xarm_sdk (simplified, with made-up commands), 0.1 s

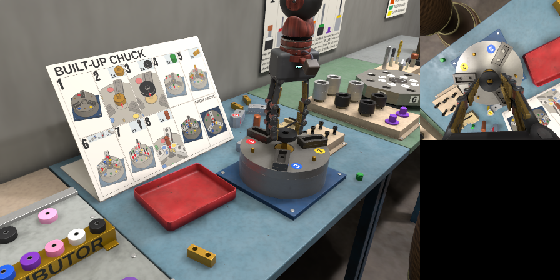R 456 230 138, 0 0 -100, 30 95 0, 55. Camera -93 780 507, 75 -47 -47, -53 -85 1
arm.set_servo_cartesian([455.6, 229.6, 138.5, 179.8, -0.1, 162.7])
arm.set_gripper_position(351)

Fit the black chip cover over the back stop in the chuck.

arm.set_servo_cartesian([453.6, 229.7, 135.8, 179.9, -0.1, 162.7])
arm.set_gripper_position(314)
